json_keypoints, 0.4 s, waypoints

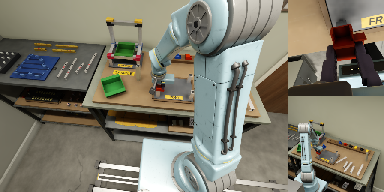R 426 169 113, 1 0 -100, 0 -100 0, 25. Base. Camera 8 191 659, 54 6 -84, 10 -99 0
{"arm": {"points": [424.9, 169.4, 233.1, 425.9, 191.7, 113.0, 425.6, 146.3, 113.1]}, "base": [0.0, 0.0, 0.000]}

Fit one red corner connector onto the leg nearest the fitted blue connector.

{"arm": {"points": [425.1, 168.4, 232.1, 426.0, 198.2, 112.0, 425.8, 137.8, 112.2]}, "base": [0.0, -0.2, 0.000]}
